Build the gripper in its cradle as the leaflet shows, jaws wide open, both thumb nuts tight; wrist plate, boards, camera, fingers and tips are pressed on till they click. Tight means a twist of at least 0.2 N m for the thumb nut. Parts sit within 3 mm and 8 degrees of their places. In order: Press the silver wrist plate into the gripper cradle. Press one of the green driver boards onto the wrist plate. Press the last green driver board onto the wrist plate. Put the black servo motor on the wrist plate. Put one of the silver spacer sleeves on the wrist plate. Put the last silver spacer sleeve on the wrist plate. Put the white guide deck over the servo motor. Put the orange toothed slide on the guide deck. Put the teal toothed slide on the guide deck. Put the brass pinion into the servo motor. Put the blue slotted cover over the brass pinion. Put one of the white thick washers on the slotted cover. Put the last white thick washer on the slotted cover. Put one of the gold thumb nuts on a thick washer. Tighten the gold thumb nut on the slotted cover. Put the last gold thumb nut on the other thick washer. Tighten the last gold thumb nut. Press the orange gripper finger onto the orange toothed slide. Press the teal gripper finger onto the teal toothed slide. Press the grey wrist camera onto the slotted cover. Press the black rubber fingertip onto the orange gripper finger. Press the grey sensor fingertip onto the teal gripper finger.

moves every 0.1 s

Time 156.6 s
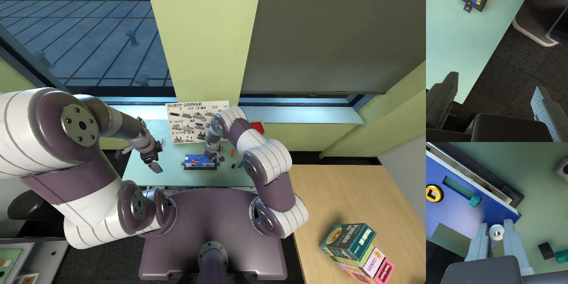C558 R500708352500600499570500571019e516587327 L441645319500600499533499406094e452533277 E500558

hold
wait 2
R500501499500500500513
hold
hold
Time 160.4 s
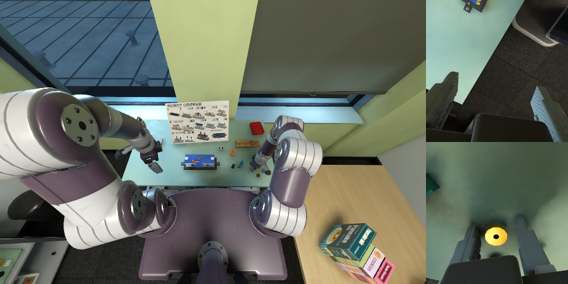C558 R571729345499600500586501550046e568603332 L441645319500600499533499406094e451533277 E500558

R499499499500500500460
R500499500500500500460
hold
R500499499
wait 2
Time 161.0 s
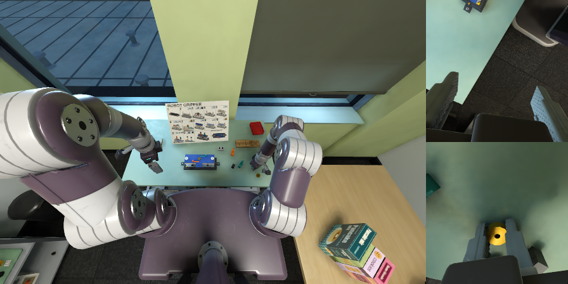C558 R571729345499600500586501550023e568602332 L441645319500600499533499406094e451533277 E500558

hold
hold
R499499499
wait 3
R499492499500498500500
R497484499500494500500
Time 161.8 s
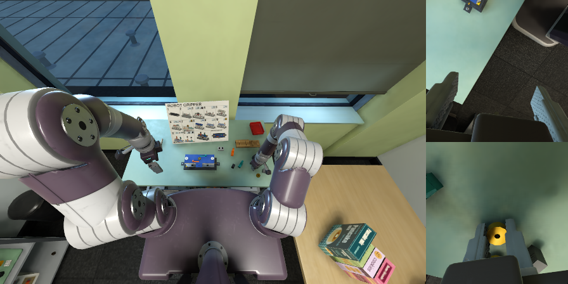C558 R571727345499600500585501552023e568601332 L441645319500600499533499406094e451533277 E500558

R492477500500487500500
R486472501500480500500
R477470502500471500500
R470471503500464500500
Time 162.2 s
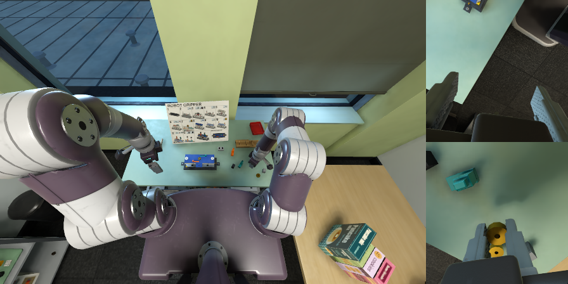C558 R563715346500600500563500578023e563591331 L441645319500600499533499406094e451533277 E500558

R466475503500460500500
R466479503500458500500
R466482503500457500500
R465484503499456501500
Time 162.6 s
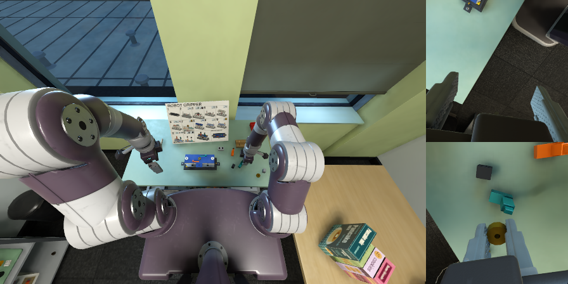C558 R549707347500600500506500600023e551582329 L441645319500600499533499406094e451533277 E500558

R465486503499456501500
R465487504500455501500
R466488504500455501500
R465489503500455501500
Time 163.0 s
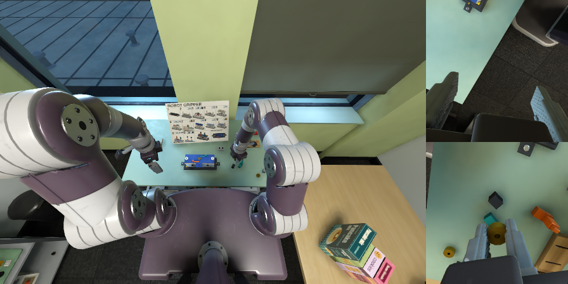C558 R535702348500600499444501583023e540578327 L441645319500600499533499406094e452533277 E500558

R464490503500456501500
R463490504500456501500
R462492504500456501500
R460494504500457501500
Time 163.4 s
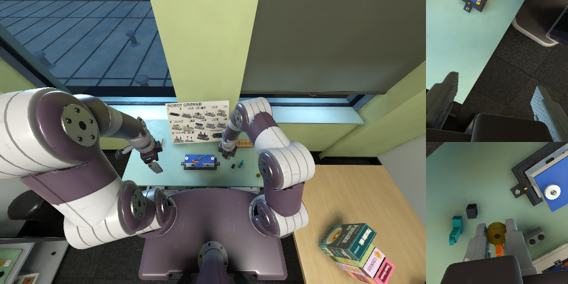C558 R519698350500600499406501533023e530576325 L441645319500600499533499406094e452533277 E500558

R459496504500460501500
R459499504500463501500
R463504504501469501500
R471508503501477501500
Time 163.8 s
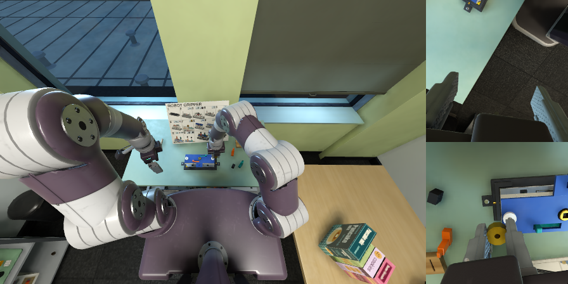C558 R503699352500600500401500484023e520579323 L441645319500600499533499406094e452533277 E500558

R482511502500485501500
R493512500500492501500
R498508499
hold
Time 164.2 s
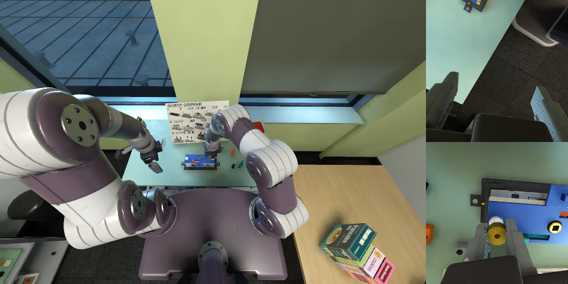C558 R500703352500600500404500474023e517584324 L441645319500600499533499406094e452533277 E500558

hold
R501499499
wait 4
R501499499
hold
hold
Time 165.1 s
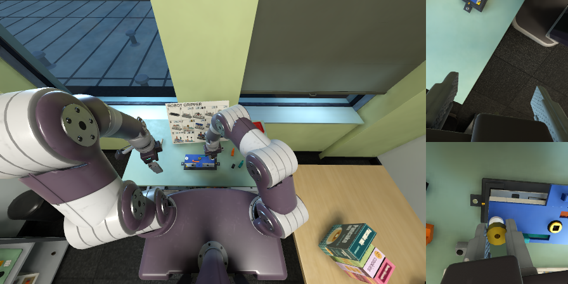C558 R500703352500600500403500474023e517584324 L441645319500600499533499406094e452533277 E500558

R502501500
R502503501
R501503500
R500502499
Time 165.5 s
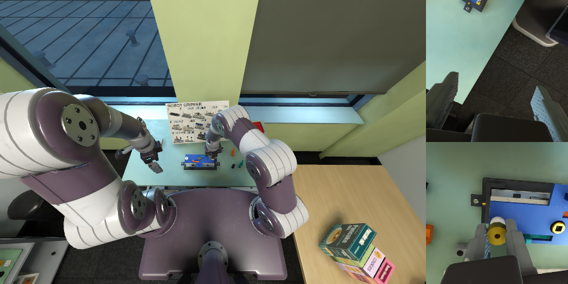C558 R500704353500600499403500474023e517585325 L441645319500600499533499406094e452533277 E500558

R501501498
hold
R501500499
R501500498
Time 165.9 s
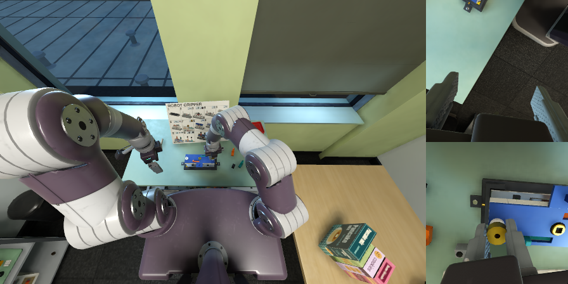C558 R501705353500600500403500474023e517585325 L441645319500600499533499406094e452533277 E500558

R501500499
R501499499
R501500499
R501501499
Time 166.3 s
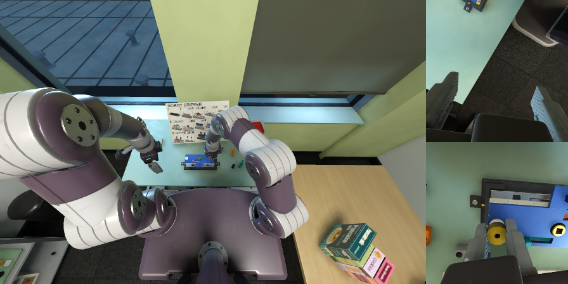C558 R500705352500600500403500474023e517586325 L441645319500600499533499406094e452533277 E500558

hold
hold
R501501499500523500500
R501501499500546500500
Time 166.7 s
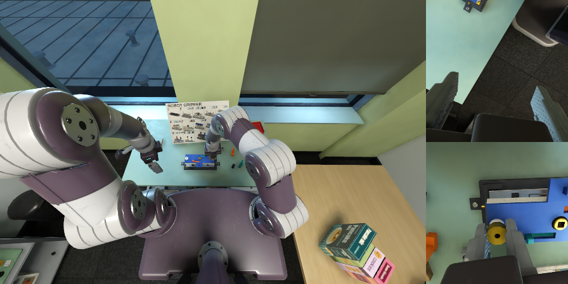C558 R500705353500600500400500495023e517586325 L441645319500600499533499406094e452533277 E500558

R501501499500556500500
R501501499500557500500
R501501499500557500500
R501501499500557500500
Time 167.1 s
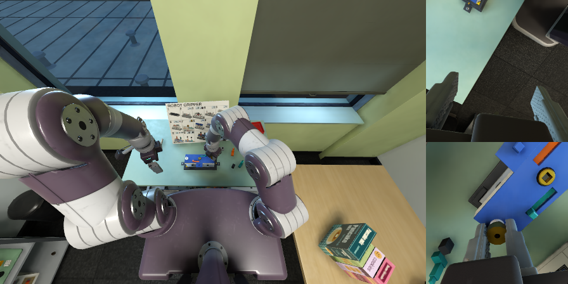C558 R500705353500600500429500570023e516585325 L441645319500600499533499406094e452533277 E500558

R501501499500556500500
R501501499500556500500
R501501499499557500500
R500501499499558500500
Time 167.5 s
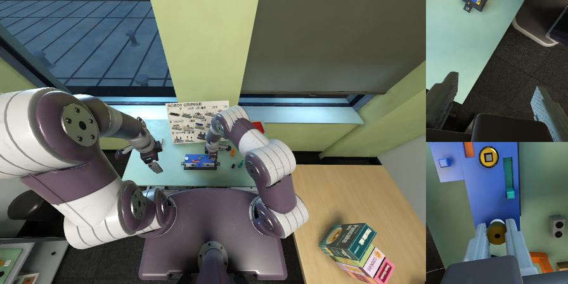C558 R501705352500600500503500600023e517585325 L441645319500600499533499406094e452533277 E500558

R500501499500557500500
R500501499500556500500
R500501499500556500500
R500501499500557500500
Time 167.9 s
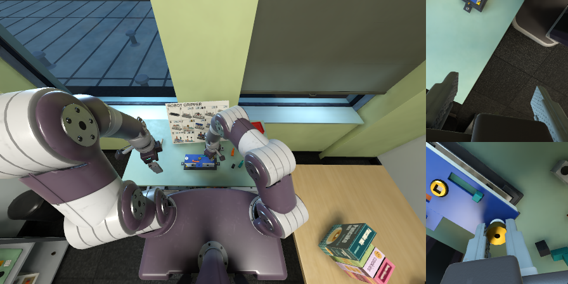C558 R500705352500600500575500567023e516585325 L441645319500600499533499406094e452533277 E500558

R500501499500557500500
R500501499500558500500
R500501499500557500500
R500501499500557500500
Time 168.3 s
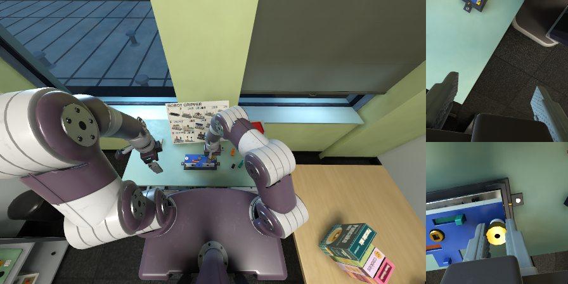C558 R500705352500600500599500490023e516586325 L441645319500600499533499406094e452533277 E500558

R500501500500557500500
R500501500500557500500
R500501500500557500500
R501501500500557500500
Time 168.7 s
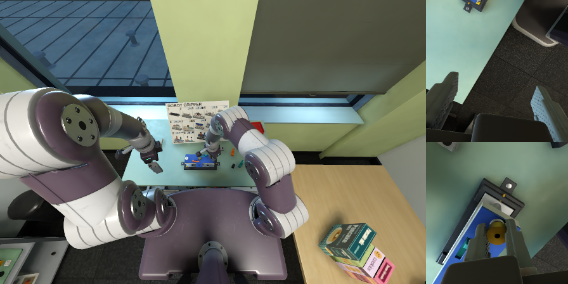C558 R500705352500600500560500420023e516586325 L441645319500600499533499406094e452533277 E500558

R501501500500558500500
R501501500500557500500
R501499500500557500500
R501498500500556500500
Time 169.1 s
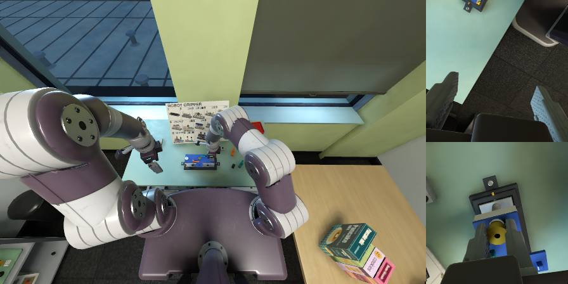C558 R500705352500600500482500402023e516586325 L441645319500600499533499406094e452533277 E500558

R501497500500556500500
R501497499500553500500
R501497499500534500500
hold
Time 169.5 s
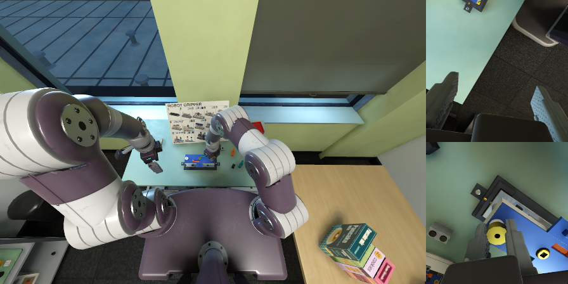C558 R500705352500600500429500430023e516585325 L441645319500600499533499406094e452533277 E500558

hold
hold
R501497499500500500510
hold
hold
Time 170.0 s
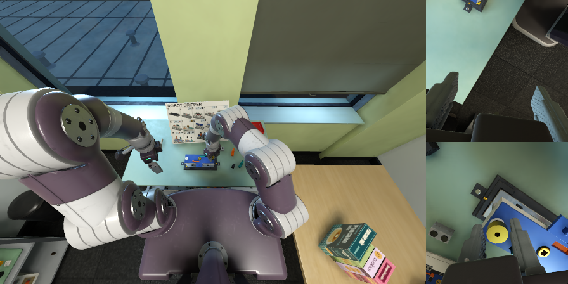C558 R500705352500600500428500430033e516585325 L441645319500600499533499406094e452533277 E500558

hold
R501501499500487500500
R501501499500465500500
R501501499500449500500
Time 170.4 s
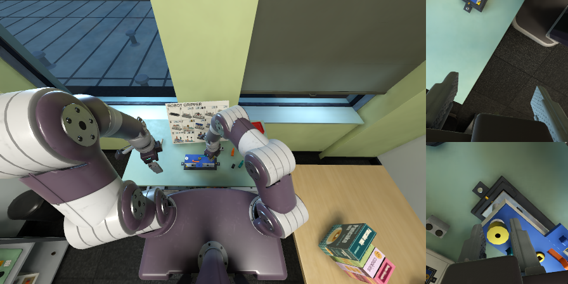C558 R500705352500600500446500416033e516585325 L441645319500600499533499406094e452533277 E500558

R501500499500443500500
R501500498500443500500
R500499498500442500500
R500499499500442500500
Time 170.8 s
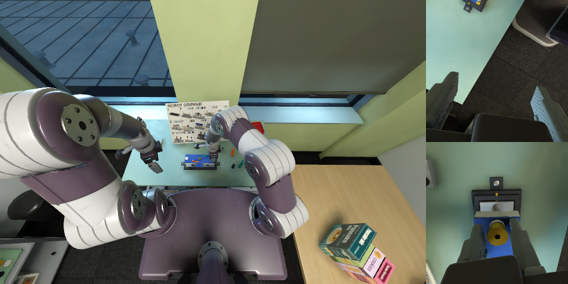C558 R500705352500600500527500404033e516585325 L441645319500600499533499406094e452533277 E500558

R501499499500443501500
R501500499500443501500
R501499499500442500500
R501499499500441500500
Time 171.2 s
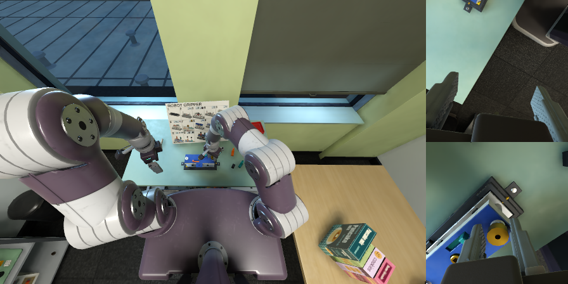C558 R500705352500600500590500456033e516585325 L441645319500600499533499406094e452533277 E500558

R501499499500442500500
R501499499500442500500
R500499499500443500500
R500499499500443500500
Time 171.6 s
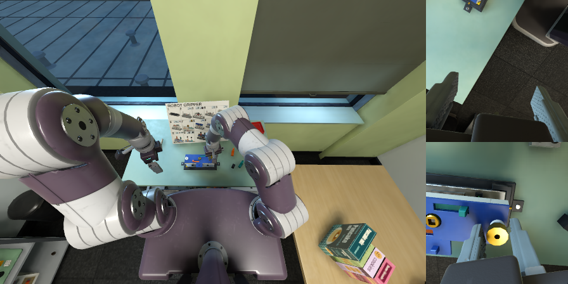C558 R500705352500600499592500538033e516585325 L441645319500600499533499406094e452533277 E500558

R501500499500442500500
R501499499500442500500
R501499499501442500500
R501499499501442500500
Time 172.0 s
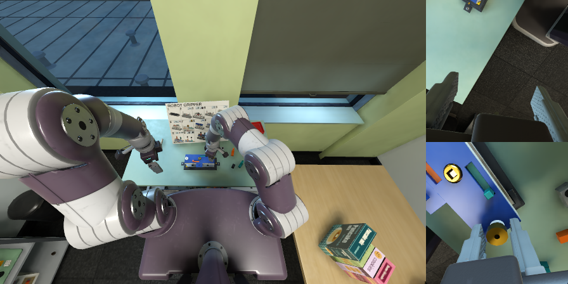C558 R500705352500600500533500594033e516585325 L441645319500600499533499406094e452533277 E500558

R501499499500442500500
R500499499500443500500
R500499499500442500500
R501500499500442500500
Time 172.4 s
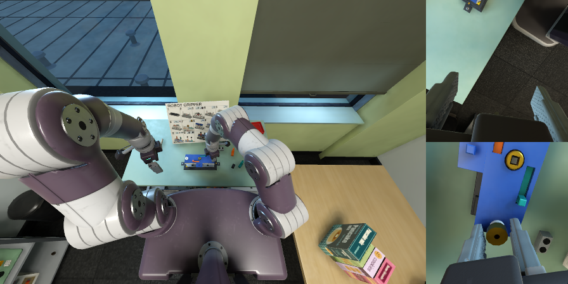C558 R500705352500600499451501587033e516585325 L441645319500600499533499406094e452533277 E500558

R501499499500442500500
R501499499500442501500
R501499499500442501500
R501499499500455500467
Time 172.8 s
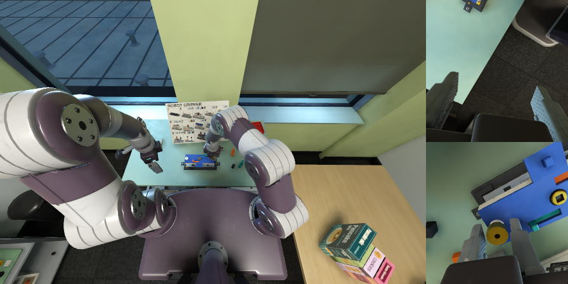C558 R500705352500600499402500521033e516586325 L441645319500600499533499406094e452533277 E500558

R500499499501477500500
hold
hold
R501499499500513500500
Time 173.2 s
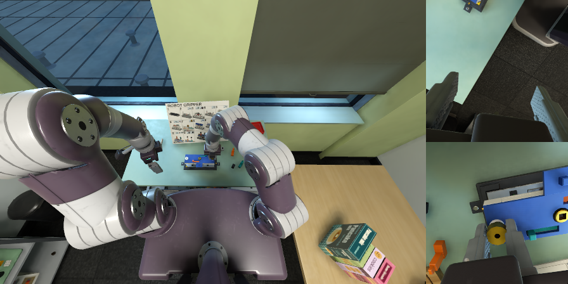C558 R500705352500600500400500501023e516585325 L441645319500600499533499406094e452533277 E500558

R501499499500535500500
R501499499500552500500
R501499499500557500500
R500499499500557500500
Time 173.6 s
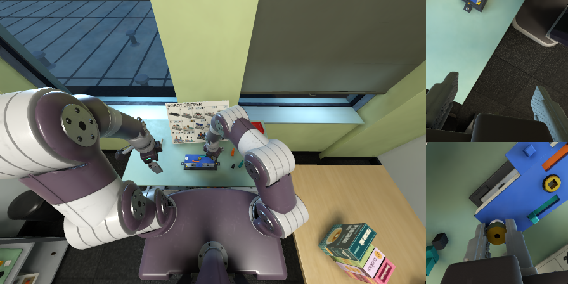C558 R500705352500600500421500561023e516585325 L441645319500600499533499406094e452533277 E500558

R500499499500558500500
R500499499500557500500
R500499499500557500500
R500499499500558500500
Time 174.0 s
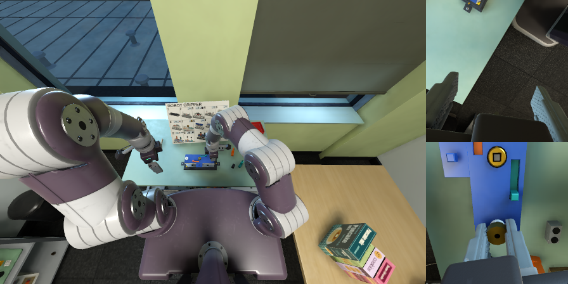C558 R500705352500600500493500600023e516585325 L441645319500600499533499406094e452533277 E500558

R500499499500558500500
R500500499500558500500
R500500500500557500500
R500500500500558500500
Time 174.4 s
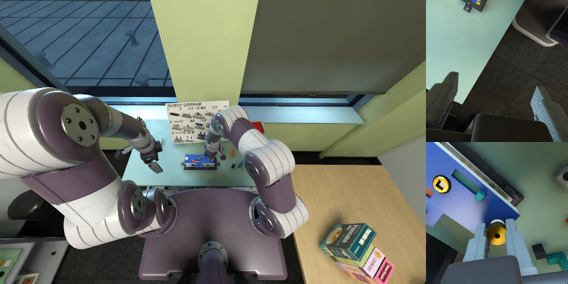C558 R500706352500600500570500571023e516585326 L441645319500600499533499406094e452533277 E500558

R500499500500558500500
R500499500500558500500
R500499500500557500500
R501499500500557500500
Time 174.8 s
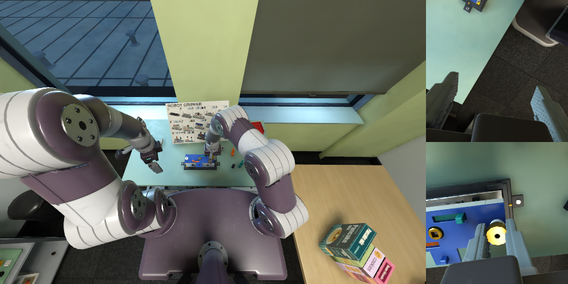C558 R500706352500600500600500495023e516585325 L441645319500600499533499406094e452533277 E500558

R501500500500558500500
R501499500499558500500
R501499500499558500500
R501499500500557500500
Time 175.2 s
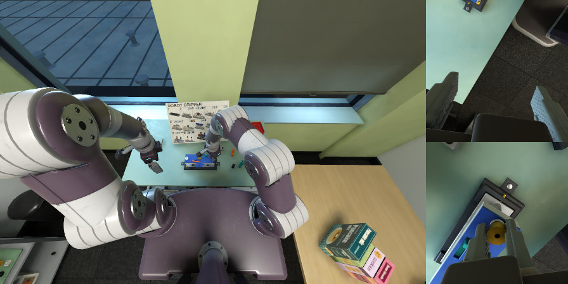C558 R500706352500600500563500422023e516585326 L441645319500600499533499406094e452533277 E500558

R501499500500558500500
R501499500500557500500
R501500499500558500500
R501500499500558500500
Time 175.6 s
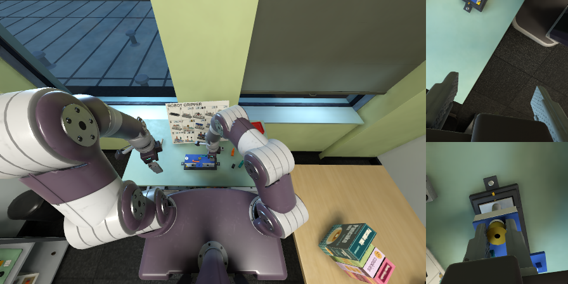C558 R500706352500600500483500401023e516585326 L441645319500600499533499406094e452533277 E500558

R501499499500558500500
R501499499500545500500
R501499499500523500500
hold
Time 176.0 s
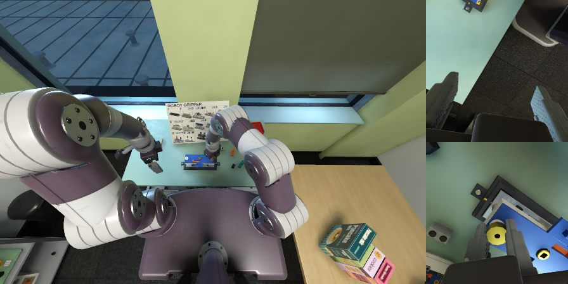C558 R500706352500600500429500430023e516585325 L441645319500600499533499406094e452533277 E500558

hold
R501499499500500500510
hold
hold
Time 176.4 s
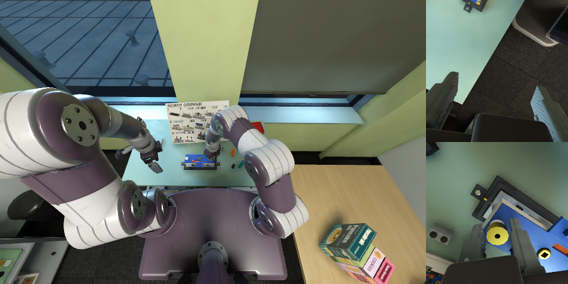C558 R500706352500600500429500430033e516585325 L441645319500600499533499406094e452533277 E500558

hold
R501499499500496500500
R501499499500476500500
R501500499500455500500
